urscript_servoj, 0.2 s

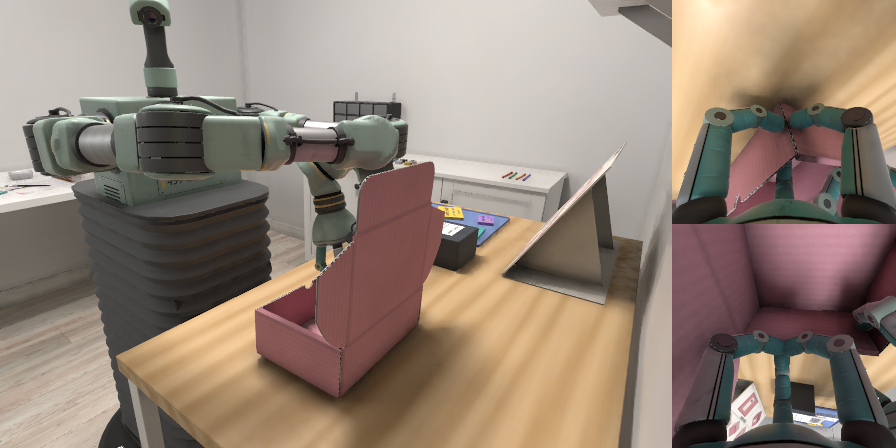R joints 96 2 -97 72 -112 88 72, 571 83 75, 15 16 -98, -87 48 -5, 0, tips 0 -8 131, 4 3 130, -7 1 131. L joints 89 26 -94 117 -142 105 126, 475 76 29, 27 1 -96, 37 92 11, 9, tips 0 16 130, 9 -4 126, -11 -6 129. Torso joints 262. Base. Camera 879 -479 396, -58 74 -33, 79 62 1
servoj([1.6838, 0.0402, -1.6974, 1.2479, -1.9573, 1.5304, 1.2606]) # right
rq_move(255) # right
set_thumb([0.000, -0.008, 0.131]) # right
set_index([0.004, 0.003, 0.130]) # right
set_middle([-0.007, 0.001, 0.131]) # right
servoj([1.5465, 0.4609, -1.6426, 2.0352, -2.4820, 1.8358, 2.1909]) # left
rq_move(239) # left
set_thumb([0.000, 0.016, 0.130]) # left
set_index([0.009, -0.004, 0.126]) # left
set_middle([-0.011, -0.006, 0.129]) # left
set_torso([0.262])
set_base([0.000, 0.000, 0.0000])

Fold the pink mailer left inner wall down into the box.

servoj([1.6716, 0.0380, -1.7039, 1.2436, -1.9615, 1.5224, 1.2608]) # right
set_thumb([0.000, -0.002, 0.127]) # right
set_index([-0.004, -0.002, 0.124]) # right
set_middle([0.004, -0.001, 0.124]) # right
servoj([1.5429, 0.4572, -1.6442, 2.0257, -2.4847, 1.8302, 2.1873]) # left
rq_move(255) # left
set_thumb([0.000, 0.014, 0.129]) # left
set_index([0.008, -0.003, 0.125]) # left
set_middle([-0.009, -0.005, 0.128]) # left
set_base([0.000, 0.000, 0.0001])
